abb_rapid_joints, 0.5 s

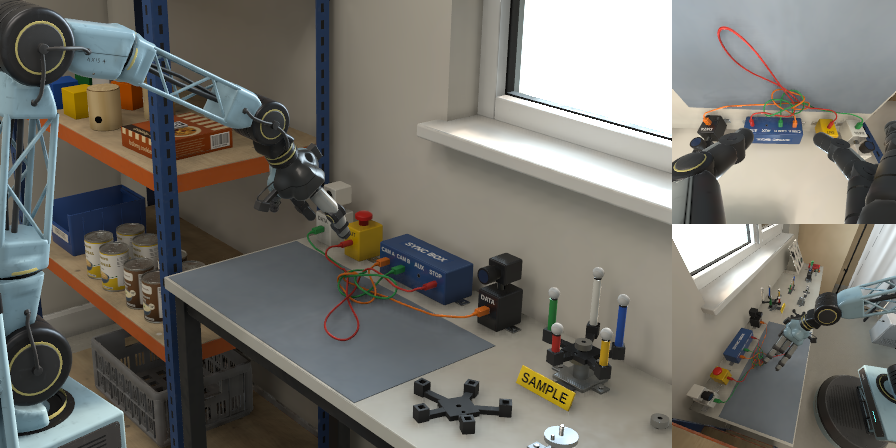R joints 6 3 0 117 2 27 -90, 697 -55 939, 54 -3 -84, 11 99 3, 81, tips 0 -53 176, 30 125 157, 0 51 178, -30 124 157. Torso joints 228. Camera -642 -1431 1688, 66 66 -37, 71 -71 0
MoveAbsJ [5.7,2.9,0.3,117.2,2.0,27.1,-89.7], vmax, fine, tool0;
g_MoveTo 80.5;
Set_thumb [0.0,-53.2,175.8];
Set_index [30.3,124.6,156.6];
Set_middle [0.0,50.6,178.3];
Set_ring [-30.3,124.4,156.6];
Set_torso [227.7];

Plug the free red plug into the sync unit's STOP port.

Stop;
